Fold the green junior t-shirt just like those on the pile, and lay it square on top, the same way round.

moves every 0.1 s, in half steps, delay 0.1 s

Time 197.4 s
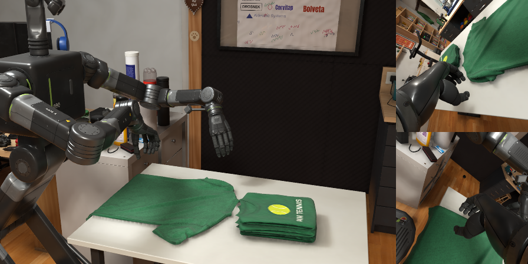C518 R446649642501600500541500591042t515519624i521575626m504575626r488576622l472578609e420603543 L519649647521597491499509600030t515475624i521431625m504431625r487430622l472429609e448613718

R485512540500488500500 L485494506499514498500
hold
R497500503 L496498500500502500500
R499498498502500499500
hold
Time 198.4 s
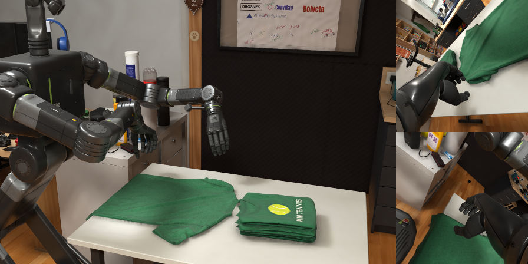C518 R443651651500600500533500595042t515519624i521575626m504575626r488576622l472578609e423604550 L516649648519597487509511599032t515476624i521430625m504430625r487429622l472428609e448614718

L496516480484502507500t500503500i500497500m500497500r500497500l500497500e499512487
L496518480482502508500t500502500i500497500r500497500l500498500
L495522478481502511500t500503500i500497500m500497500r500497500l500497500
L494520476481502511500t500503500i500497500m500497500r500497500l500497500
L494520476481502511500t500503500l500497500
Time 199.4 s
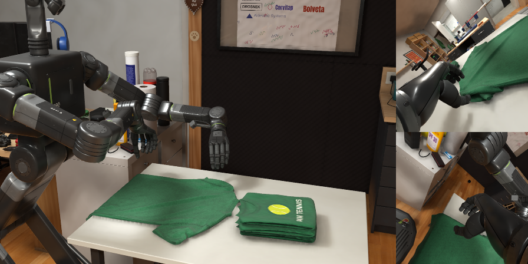C518 R443651651500600500533500594042t515519624i521575626m504575626r488576622l472578609e422604550 L514661636501589455507545589050t515485624i521421625m504421625r487420622l472418609e447623705

L497514484486502508500
L495514489
L497510493
L497510497
L497512499
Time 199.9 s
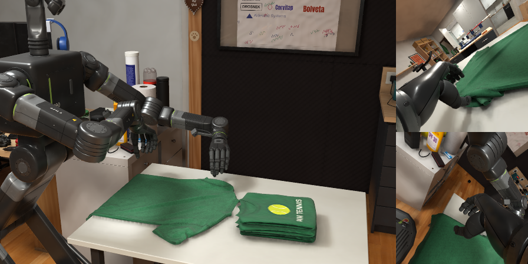C518 R443651651500600500533500594042t515519624i521575626m504575626r488576622l472578609e422604550 L514664633496585448506552585054t515488624i521419625m504418625r487418622l472416609e448624700

L497514497
L497512497
L497512497
L497512499
L497510497
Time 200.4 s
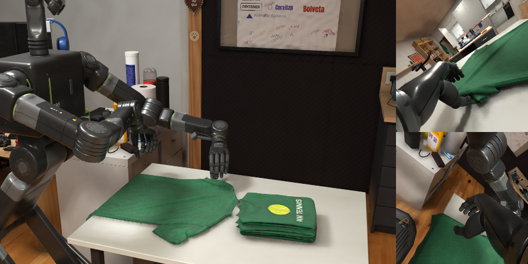C518 R443651651500600500533500595042t515519624i521575626m504575626r488576622l472578609e422604550 L513669632496585448505552585054t515488624i521419625m504418625r487418622l472416609e448625698

L497508499
L497504499
hold
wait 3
L497498497t501501501
hold
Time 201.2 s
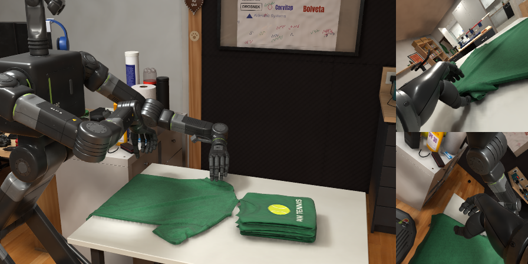C518 R443651651500600500533500594042t515519624i521575626m504575626r488576622l472578609e422604550 L513671632496585448506552585054t515488624i521419625m504418625r487418622l472416609e448625697

L497498497
hold
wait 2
L501498502498496501500
L502498505498494501500t500502499
L504500509500494500500
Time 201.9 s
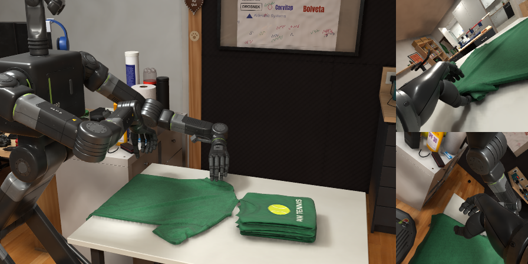C518 R443651651500600500533500594042t515519624i521575626m504575626r488576622l472578609e422604550 L514671633497585447504553585054t515487625i521419625m504418625r487418622l472416609e448626698

L505500511500494500500
L505498511499492498500
L505498511499492498500t500503500
L507498510500492500500
L508498509500494500500
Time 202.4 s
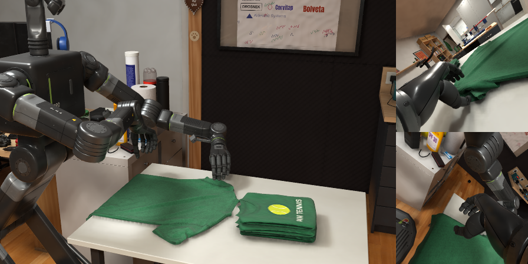C518 R443651651500600500533500594042t515519624i521575626m504575626r488576622l472578609e422604550 L515671635500585447499553585054t515487624i521419625m504418625r487418622l472416609e446627700

L506498508500492500500t499503501
L507498510500492500500
L507500510500492500500
L508500509500492500500
R497498499 L510500509502492499500
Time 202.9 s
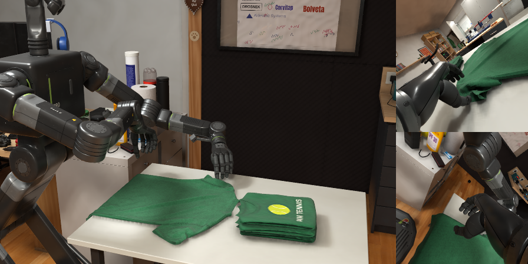C518 R443651651500600500533500594042t515519624i521575626m504575626r488576622l472578609e422604550 L518671638503585447493553585054t516487625i521419625m504418625r487418622l472416609e446627702

L510500509501492497500t499504500
L510500509499492498500
L508500508500492500500t498505500
L508500508500492500500
L507500506500494500500
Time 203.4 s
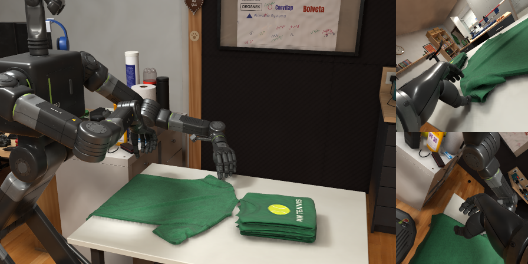C518 R443651651500600500533500594042t515519624i521575626m504575626r488576622l472578609e422604550 L521671640508585448487553584054t515487625i521419625m504418625r487418622l472416609e445627703

L509500505500494500500t499505499
L508500503500494500500
hold
L500500500t499504500
hold
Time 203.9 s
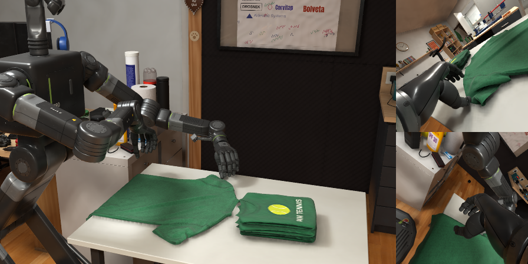C518 R443651651500600500533500594042t515519624i521575626m504575626r488576622l472578609e422604550 L524671642510585448483553583055t515489624i521419625m504418625r487418622l472416609e445627703

L497500499
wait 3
R491494474500502500500 L497488499t499503501e501494513
R485492450500504500500e485490452 L497476499e499494518
R483490437502504499500 L497464497t500500501e499494518
R482490440502504499500 L497462497t501497500
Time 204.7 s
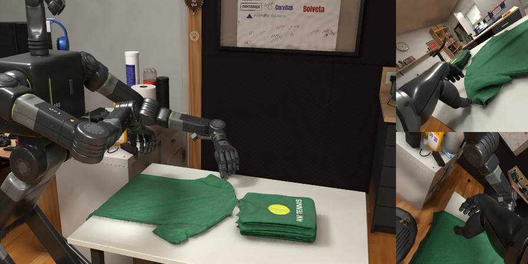C518 R442650644501600500534500594042t515519624i521575626m504575626r488576622l472578609e420603542 L524668642510585448483552583059t514492625i521419625m504418625r487418622l472416609e445626706

R484490439501506502500 L497464499
R488490438501506502500 L494466501t501500499i500501500m500501500r500501500l501501500
R490490439500504500500 L477464502504502500500t500500499
R491492436500504500500i500499500r500499500 L457464501511502500500t500496500i500504500m500502500r500502500l500502500
R493492433502506499500 L445464500513504501500t500497500i500501500
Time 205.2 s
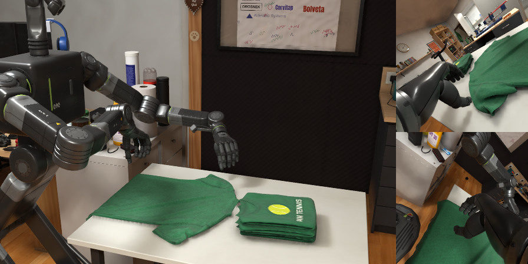C518 R439648630500600501538499592042t515519624i521575626m504575626r488576622l472578609e413602530 L522660642510586449483551584056t515490624i521419625m504419625r487418622l473416609e444625711

R493492433502506499500 L443464499512504503500t500496500i500502500r500502500l500502500
R494492433500506500500 L445464498512504503500t500491500i500504500m500503500
R499492433500506500500l500499500 L444468496512504503500t500499500i500501500m500501500r500503500l500502500
R500494430500506500500 L443468495512504503500t500496500i500503500m500502500l500502500
R500494430500506500500e448478451 L441472491514506502500t499500500i500501500m500502500r500502500
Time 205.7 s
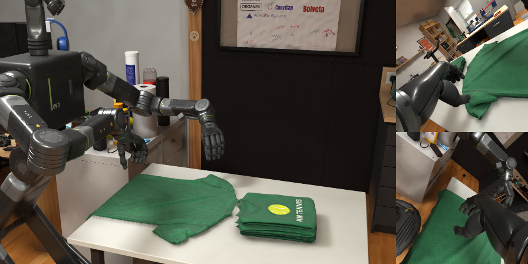C518 R438647613501600502543498590041t515519624i521574626m504575626r488575622l472577609e401599516 L508652642507591460485541590044t515482624i521424625m504422625r487421622l473419609e438622723

R502494429502506499500e448476455 L441474489514506502500t500497500m500501500r500502500l500502500
R504496429502506499500t500501500m500499500 L441478489514504502500t501493499i500504500m500502500r500502500l500503500
R504498429500506500500 L440486487514506502500t500499500i500501500m500501500r500502500e497478523
R505498428500508500500i500499500r500499500 L439490485513506501500t500496500i500503500m500502500r500502500l500502500
R510498428501508497500 L439494481512508501500t500502500i500499500m500502500
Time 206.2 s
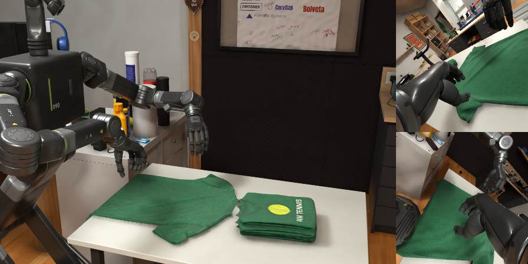C518 R439646594502600503548497588040t515519624i521574626m504574626r488575622l472577609e387594505 L492646640503596472489528595037t515478624i521427625m504424625r487425622l472423609e437616731

R513500426500508496500t500501500i500499500m500499500r500499500l500499500 L436498478509510500500t500501500i500501500m500502500r500502500l500501500
R519500424498510496500 L434498474507512501500m500502500l500501500
R523498424498510496500i500499500r500499500l500499500 L432500471507512501500m500502500l500502500
R526498425498510496500t500501500 L432500464506514499500t500496500i500502500m500501500
R529500426499510498500m500499500r500499500l501499500 L431500463506514499500t500499500i500501500m500501500r500501500
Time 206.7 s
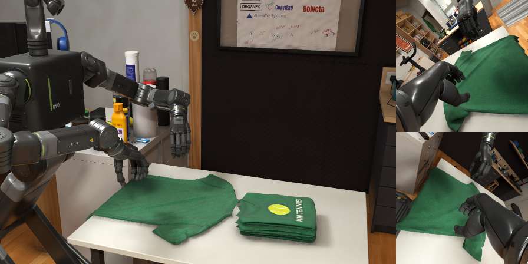C518 R444646575505600503555495583038t515520625i521573626m504573626r488574622l472576609e375591499 L476646635501598480497520598036t515479624i521428625m504427625r487427622l472425609e436615732

R532500429499510498500t500501500i500499500 L432500460509512500500t500497500i500502500m500501500
R535498435498508496500r500499500l500499500 L433502457509512500500t500500501i500501500m500502500r500502500l500501500
R537498440498508496500t500501500l500499500 L432502455506512499500t500497500i500502500m500501500
R538498446500508496500i500499500m500499500r500499500l500499500e502492499 L434502455506512499500t499500500i500501500m500501500l500502500
R538500453498508496500t500501500 L436502454507512501500t500500499m500501500
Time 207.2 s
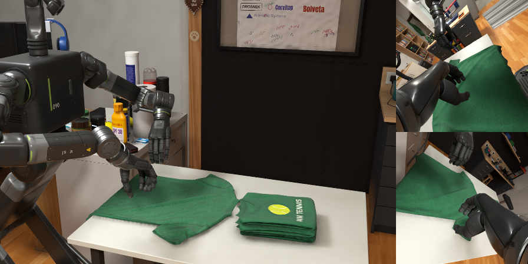C518 R454646555508600501562494578036t515521625i521572626m504572626r488572622l472574609e370589497 L456647623499599488509512599031t515475625i521430625m504429625r487429622l472426609e440620723

R540500456498508496500t500501500 L440504454509512500500t500501500r500501500
R541502460498506496500 L442504453506512499500m500501500
R540506463498504495500 L445504454506510499500
R541512464498502495500 L448506455504508500500
R543516468496504495500 L450506456504508498500
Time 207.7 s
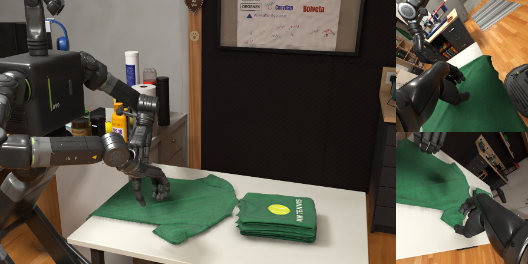C518 R464647545511599500566493575034t515522625i521571626m504571626r488572622l473574609e373590498 L443649612499600494519506598031t515476624i521431625m504431625r488430622l472428609e444625712

R545518469 L450506456502506499500
R546516471498504495500 L452508456502506499500
R547518473 L455510457502506499500
R544518476498502495500 L457510458502506499500
R527510488497502497500 L459510457502506499500
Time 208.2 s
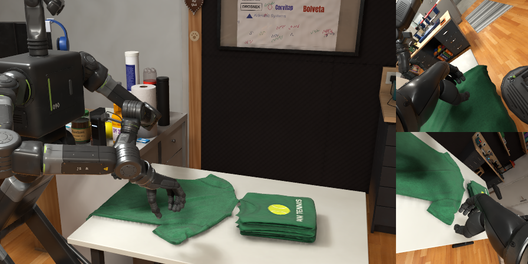C518 R477653536514599498568492573034t515522625i521571626m504571626r488572622l473574609e382595503 L429651598499600497525503597031t515476624i521431625m504431625r488430622l472428609e445631694

R509502496 L460510459502506499500
L459510457502506499500
L464510457502506499500
L465510456502506499500
L467510460502504499500
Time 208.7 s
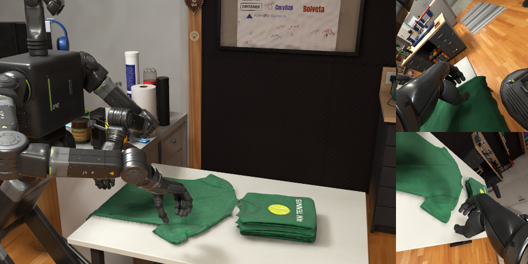C518 R480654534515599497568492573034t515522625i521571626m504571626r488572622l473574609e383595503 L419655587499600500530500595031t515476624i521431625m504431625r488430622l472428609e443633679

L479506477
hold
L499498503
hold
hold
